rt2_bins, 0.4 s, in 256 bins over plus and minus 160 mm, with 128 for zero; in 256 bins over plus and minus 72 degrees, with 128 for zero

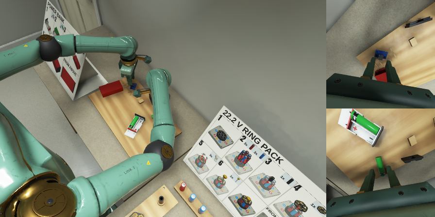R 562 -103 60, 1 0 -100, 52 85 1, 33. L 609 112 64, 0 1 -100, -88 -48 -1, 29. Base. Camera 140 -449 878, 45 34 -83, 64 -76 3

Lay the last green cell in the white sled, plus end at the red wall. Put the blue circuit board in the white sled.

0 129 128 110 128 128 127 179 129 127 110 127 128 129 188 128 128 128
